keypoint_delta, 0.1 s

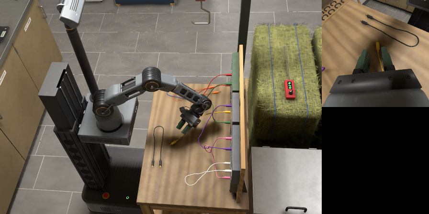R -63 1733 1161, -67 51 -54, -63 1 78, 32. Base. Camera 1812, -8 79 60, 99 10 0

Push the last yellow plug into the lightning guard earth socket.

R499509493492501508495499511 B500500500
